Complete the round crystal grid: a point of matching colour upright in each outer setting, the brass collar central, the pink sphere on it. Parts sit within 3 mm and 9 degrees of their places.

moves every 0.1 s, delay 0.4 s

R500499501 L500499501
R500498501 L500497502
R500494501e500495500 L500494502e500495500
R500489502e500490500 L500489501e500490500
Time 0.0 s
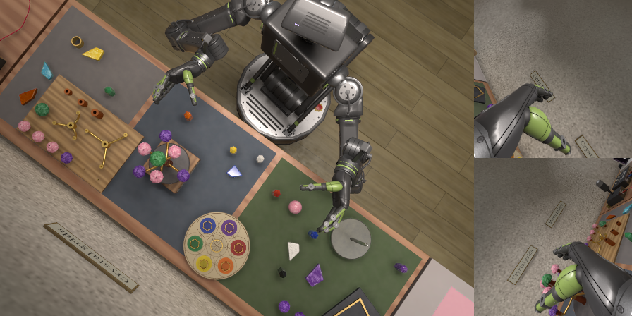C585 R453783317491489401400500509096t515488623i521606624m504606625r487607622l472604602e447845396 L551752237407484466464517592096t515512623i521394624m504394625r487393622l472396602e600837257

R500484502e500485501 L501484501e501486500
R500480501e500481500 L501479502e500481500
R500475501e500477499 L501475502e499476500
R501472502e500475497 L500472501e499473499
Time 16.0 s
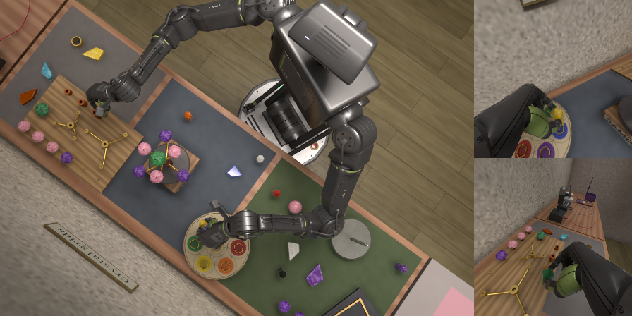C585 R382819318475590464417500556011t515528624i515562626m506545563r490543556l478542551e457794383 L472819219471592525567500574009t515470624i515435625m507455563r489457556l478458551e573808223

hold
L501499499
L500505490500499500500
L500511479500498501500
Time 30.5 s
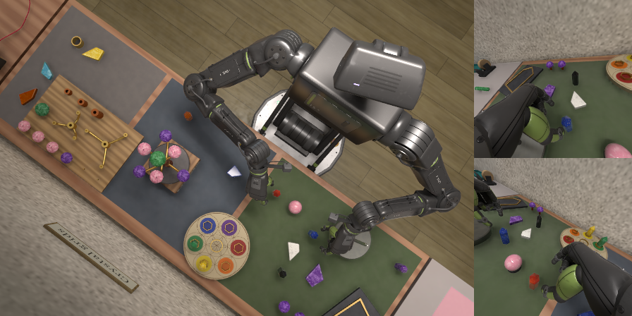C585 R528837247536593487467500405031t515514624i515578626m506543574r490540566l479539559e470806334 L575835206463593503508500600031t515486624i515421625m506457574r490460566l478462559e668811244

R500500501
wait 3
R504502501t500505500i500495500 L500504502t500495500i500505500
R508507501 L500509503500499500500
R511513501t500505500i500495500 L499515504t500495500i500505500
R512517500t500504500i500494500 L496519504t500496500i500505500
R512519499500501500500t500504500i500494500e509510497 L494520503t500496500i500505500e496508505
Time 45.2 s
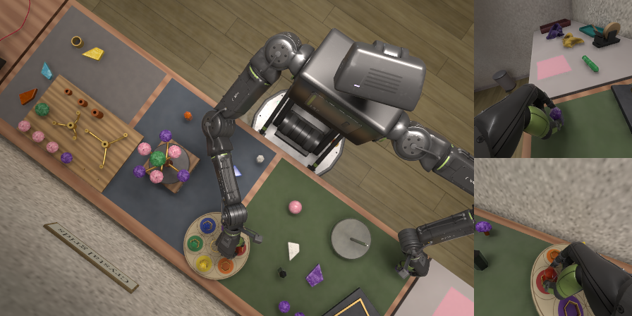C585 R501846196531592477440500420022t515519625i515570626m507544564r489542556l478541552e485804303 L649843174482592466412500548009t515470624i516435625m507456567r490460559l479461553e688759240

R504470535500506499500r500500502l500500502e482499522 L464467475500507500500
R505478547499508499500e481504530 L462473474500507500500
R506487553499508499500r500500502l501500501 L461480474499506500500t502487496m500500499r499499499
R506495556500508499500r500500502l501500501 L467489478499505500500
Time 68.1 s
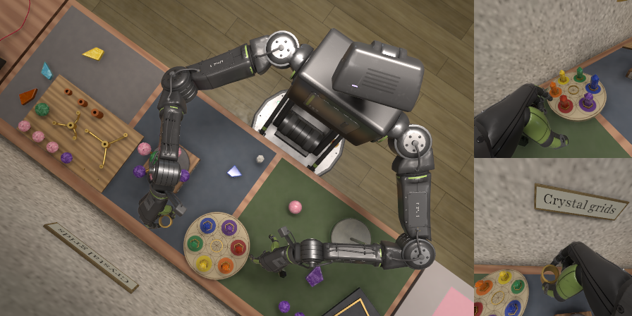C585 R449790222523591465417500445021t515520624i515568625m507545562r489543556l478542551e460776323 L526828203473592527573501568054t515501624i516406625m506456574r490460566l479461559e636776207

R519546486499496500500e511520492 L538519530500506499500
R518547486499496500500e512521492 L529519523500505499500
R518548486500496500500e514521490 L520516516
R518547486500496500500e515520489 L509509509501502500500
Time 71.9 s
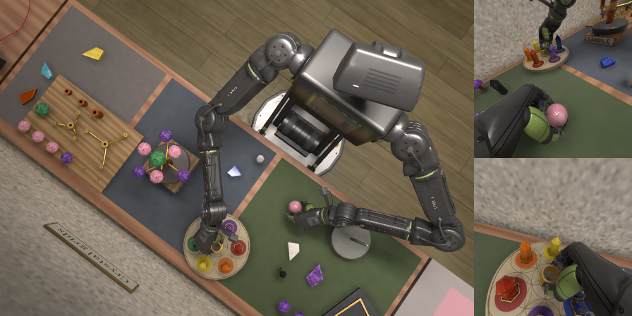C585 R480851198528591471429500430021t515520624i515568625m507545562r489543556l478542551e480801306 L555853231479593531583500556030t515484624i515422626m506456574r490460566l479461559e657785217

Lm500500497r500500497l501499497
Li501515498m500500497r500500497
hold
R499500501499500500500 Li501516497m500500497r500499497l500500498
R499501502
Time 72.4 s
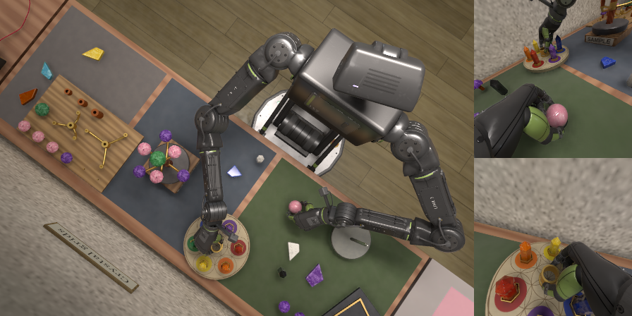C585 R480851198528591471429500430021t515520624i515568625m507545562r489543556l478542551e480801306 L555853231479593531583500556028t515484624i515424625m506456570r490460562l479461556e657785217

R500503502 Li502516497m500500497l500500498
R500503501 Lm500500497r499499498l500499499
R501504501
R500504502
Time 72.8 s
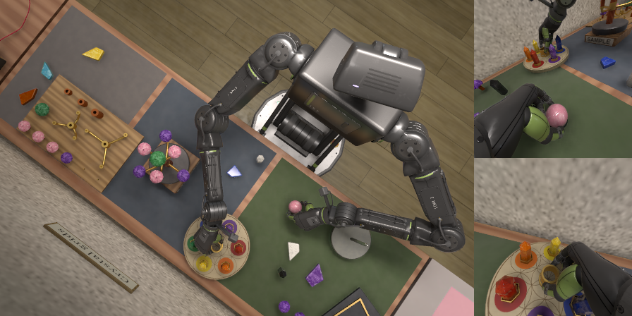C585 R480851198528591470429499430021t515520624i515568625m507545562r489543556l478542551e480802307 L555853231479593531583500556028t515483624i514424625m506456566r491460559l479460553e657785217

Lm500499499r500498499l500499499
hold
hold
R499499502
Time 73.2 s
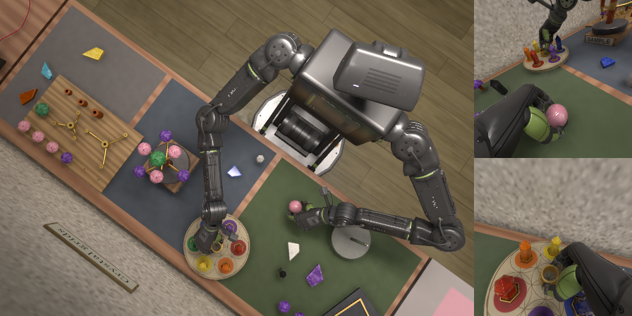C585 R480852198528591470429499430022t515519624i515568625m507545562r489543556l478542551e481802306 L555853232479593531583500556028t515484624i515424625m506456563r490459557l479459552e657785217

R499497503
R499494502
R500493502
hold
hold
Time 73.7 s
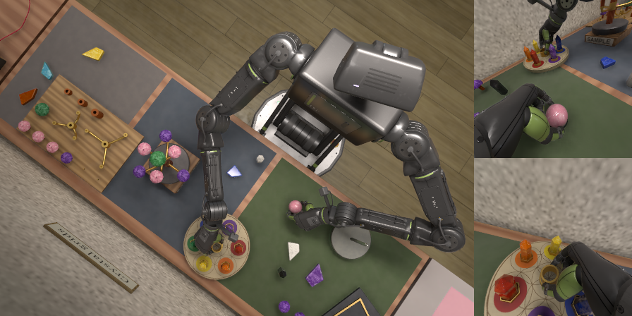C585 R480852198528591470429499430022t515519624i516568625m507545562r489543556l478542551e480802306 L555853231479593531583500556029t515484624i515424625m506455562r490457556l478458551e657785216

hold
R500499500
hold
R500501501500500499500
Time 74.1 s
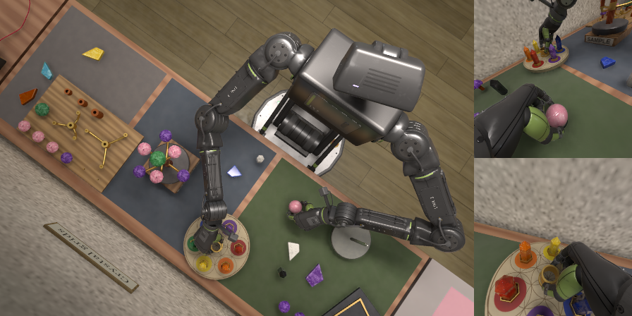C585 R480851198528591470429499430022t515519624i515568625m507545562r489543556l478542551e480802307 L555853231479593531583500556029t515484624i515424625m506455562r490457556l478458551e657785217

R500503502
R500504502
R500502501
R500501501
hold
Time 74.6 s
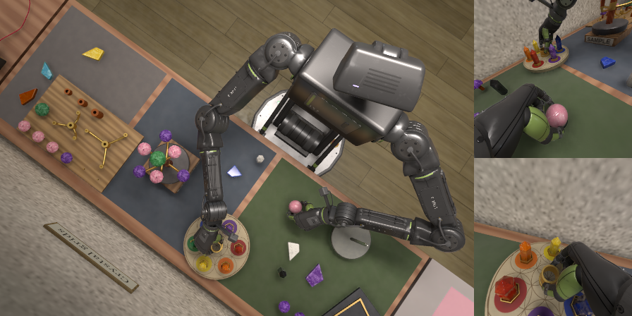C585 R480852198529591470429500430022t515519624i515568625m507545562r489543556l478542551e480802306 L555853231479593531583500556029t515484624i515424625m506455562r490457556l478458551e657785217

hold
hold
Rt501508499i501493499
R500498501t500499500i500499500
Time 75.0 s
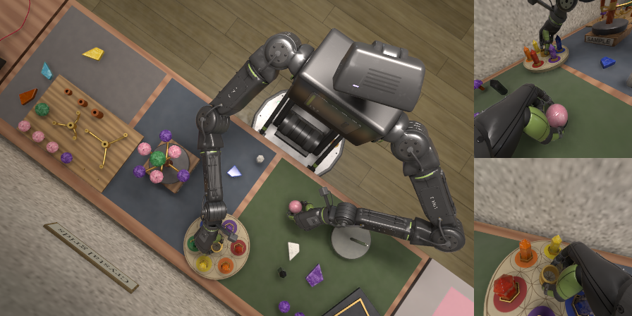C585 R480853198529591470429500430022t515519624i515568625m507545562r489543556l478542551e481802306 L555853231479593531583500556029t515484624i515424625m506455562r490457556l478458551e657785217

Rt500498500i500502500
R500498502t500496500i500504500 L499497501
Rt500491500i500513500m500499503r500499502l500499501 L497489500
R499497502t500490500i500514500m500499506r501497503l501498505 L493478498499499500500
R500488503500501500500t500495500r500499505l500499503 L482468492499494500500e487491490
R500475506500502500500m499500506r500499503l501498503 L471462487500490500500
R500463514500508500500m499500505r500501504l501498503e486491510 L463462484500488500500
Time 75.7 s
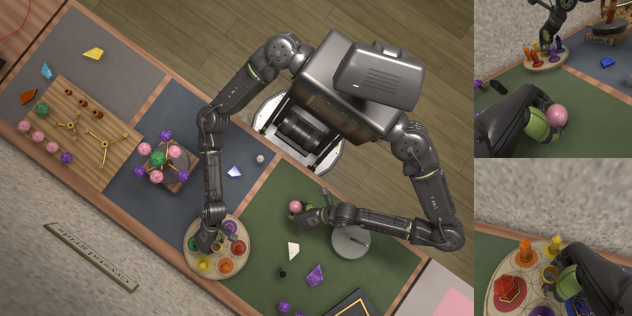C585 R480853198529591470429500430027t515516624i515572626m507545563r489543556l478542551e481802306 L555853231479593531583500556029t515484625i515424625m506455562r490457556l478458551e657785216

R500455523500514500500m500499505r500501504 L460466482500487500500
R501456533500517500500 L457473481500487500500
R501462542500518500500r500500502l500500502 L454480479499487500500
R501476550500518500500 L452488478499487500500e449503493
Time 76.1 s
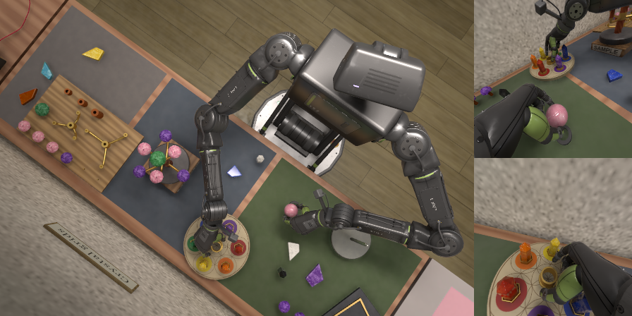C585 R480846199528591470426500432040t515509624i515584625m506544570r490541561l478539555e477800309 L546840227476593529576500564029t515484625i515424625m506455562r490457556l478458551e648782211

R501488556500518499500r500499501 L451494478499487500500e448503497
R501496559500518499500l500501501 L451498478499487500500e448504501
R501500558500518500500r500499501 L451499478499487501500e448505505
R501505557500517500500 L451501477499487501500e448503508
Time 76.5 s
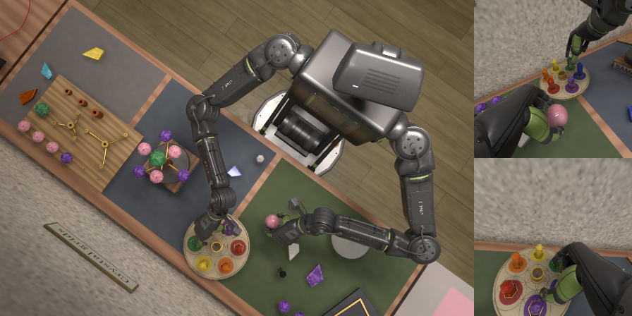C585 R480829214519591463412499453039t515509624i515584625m507543574r490542565l479538558e471800318 L526830218471593523563500578029t515484625i515424625m506455562r490457556l478458551e628783207

R501508554501516499500l501500500 L452505477499487500500e447504513
R501511543501513499500 L455512478499488500500e449505517
R501512529501509500500 L459518481499488501500e452506521
R502509514501504500500 L469519485499491501500
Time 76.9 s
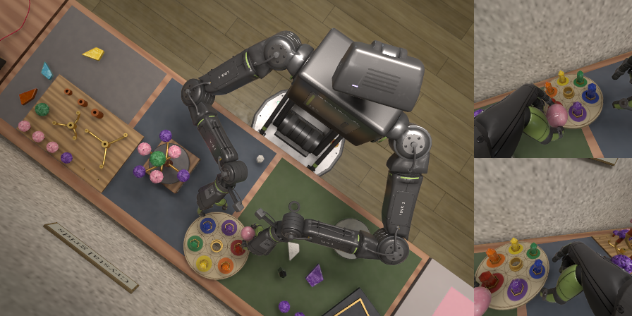C585 R479827235510590459403499475039t515509624i515584625m507543574r490541565l478539559e469803329 L507830209468593518549500587029t515484625i515424625m506455562r490457556l478458551e611785208

R502503504 L480516490499494500500
L492509494
hold
L503499499
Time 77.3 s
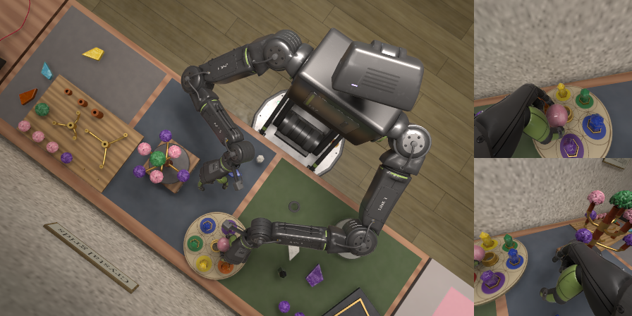C585 R479831253502590457400500494039t515509624i515584625m507543574r490540566l479539560e469806340 L487835199465593512532500595029t515484625i515424625m506455562r490457556l478458551e589786215

hold
L502499500500500501500
hold
hold
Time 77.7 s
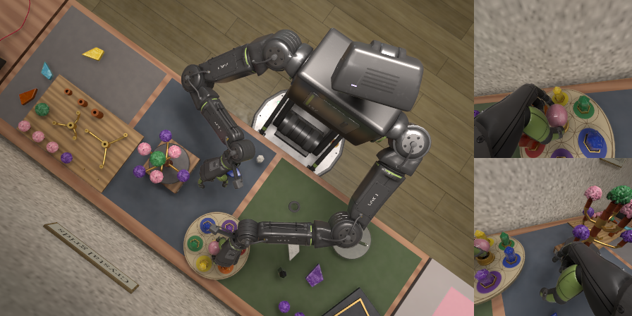C585 R479833254502591458400500495039t515509624i515584625m507543574r490540566l479539560e469806341 L481839196465593510527500596029t515484625i515424625m506455562r490457556l478458551e582788219

R502499500
hold
hold
hold
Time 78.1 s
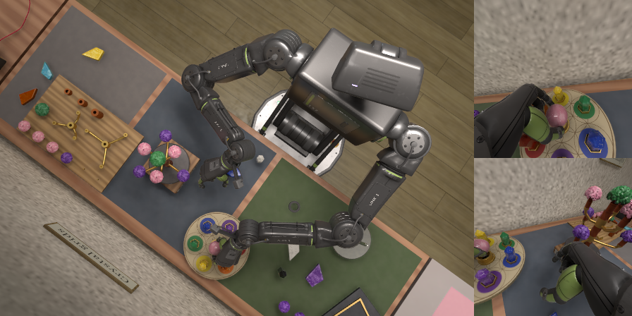C585 R479833254502591458400500494039t515509624i515584625m507543574r490540566l479539560e469806341 L481840196464593510527500596029t515484625i515424625m506455562r490457556l478458551e583788219

L501501501
L502505501
L502507501
L502506500
L501504501
L501503501
hold
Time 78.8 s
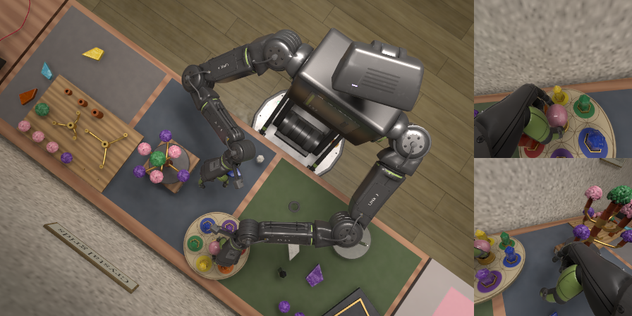C585 R480833254502591458400500494039t515509624i515584625m507543574r490540566l479539560e469806341 L481841196464593510527500596029t515484625i515424625m506455562r490457556l478458551e582789220

L502499500
hold
hold
hold
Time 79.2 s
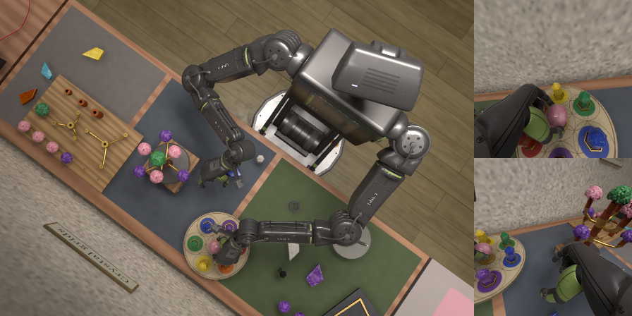C585 R480833254502591458400500494039t515509624i515584625m507543574r490540566l479539560e469806341 L481844196464593510527500596029t515484625i515424625m506455562r490457556l478458551e582790220

hold
L502498500
L503498500
hold
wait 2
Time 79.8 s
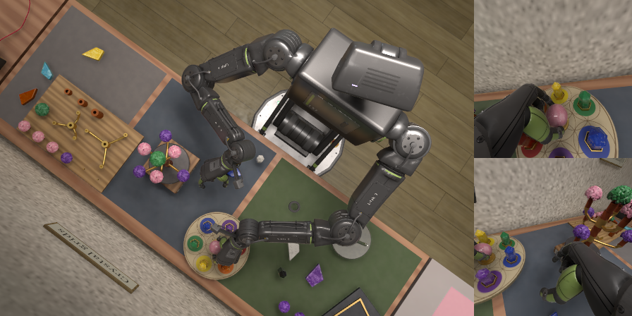C585 R480833254502591458400500494039t515509624i515584625m507543574r490540566l479539560e469806341 L482844196464593510527500596029t515484625i515424625m506455562r490457556l478458551e582790220

Lt501492499i501508499
L501497500t499500500i500501500
Lt500502500i500498500
Lt500504500i500496500
Lt501509500i500489500m500501503r500501502l500501501
L502497501t501510500i500489500m500501506r500503503l501503503
L504490502t500506500r500501505l500502505
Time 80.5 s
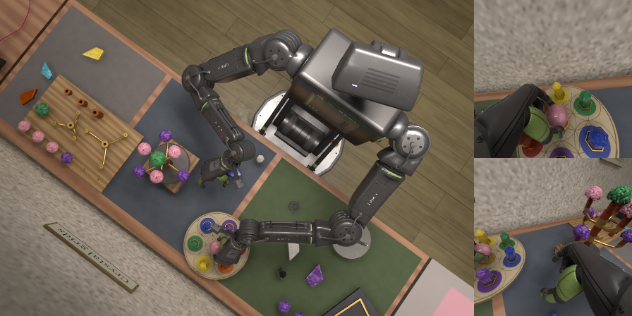C585 R480833254502591458400500494039t515509624i515584625m507543574r490540566l479539560e469806341 L482844196464593510527500596031t514485625i515423626m506455562r490457556l478458551e583790220

L507480503t500502500m500500506r500501504
L518475510500500501500m500500506l500500502e518491486
R502499500 L531475518501500502500m500500505r500500502l501500502e530493482
L541483524501500502500r500500502e538500484
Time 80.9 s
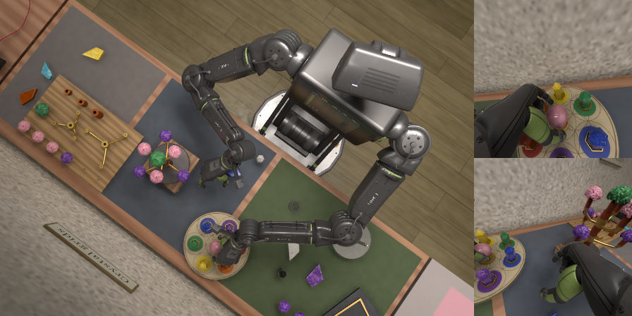C585 R480833254502591458400500494039t515509624i515584625m507543574r490540566l479539560e469806341 L482843196464593510527500596045t515494625i515412626m506456567r490459558l479461553e583790220

L545491526501500502500r500500502e540503487
L545497527501500502500m500500501r500500502l500500502
L543499526501500502500r500500502
L535500521r500500502l500500502
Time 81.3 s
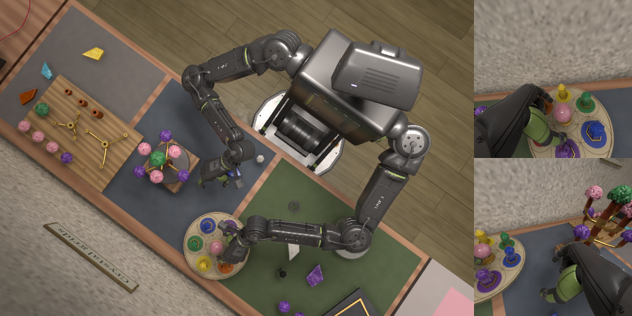C585 R479833254502591458400500494039t515509624i515584625m507543574r490540566l479539560e469806341 L489835200463592510527500596046t515495625i515411626m506456573r490459562l478461556e591787215

L525500515501500501500
L513500509
hold
L501500501
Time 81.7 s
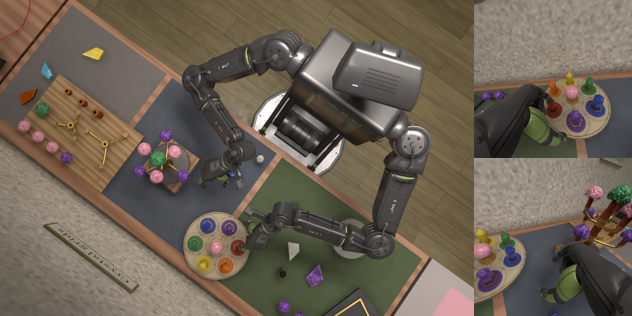C585 R480833254502591458400500494039t515509624i515584625m507543574r490540566l479539560e469806341 L507832211460591510527501596046t515495625i515411626m506456574r490459565l479461559e608789210

hold
hold
hold
hold
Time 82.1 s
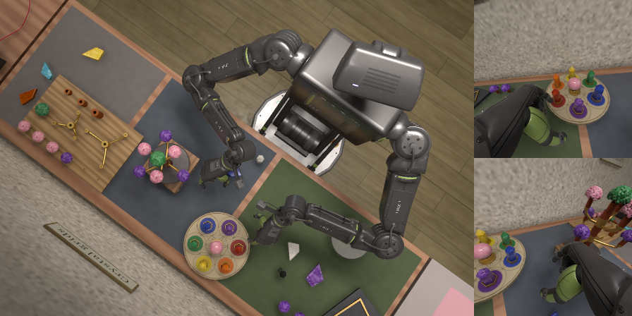C585 R480833254502591458400500494039t515509624i515584625m507543574r490540566l479539560e469806341 L514832215459591511526500596046t515495625i515411626m506456574r490459566l479461560e613791210

hold
hold
hold
hold
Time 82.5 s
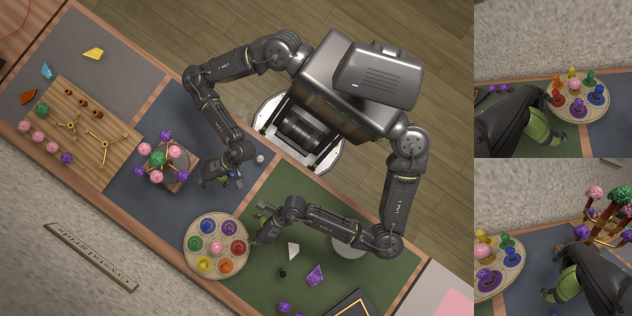C585 R480833254502591458400500494039t515509624i515584625m507543574r490540566l479539560e469806341 L514832215459591511527500596046t515495625i515411626m506456574r490459566l479461560e613791210

hold
hold
hold
hold
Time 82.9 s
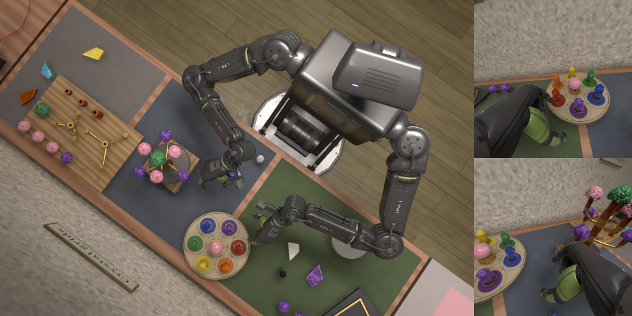C585 R480833254502591458400500494039t515509624i515584625m507543574r490540566l479539560e469806341 L514832215459591511527500596046t515495625i515411626m506456574r490459566l479461560e613791210

done
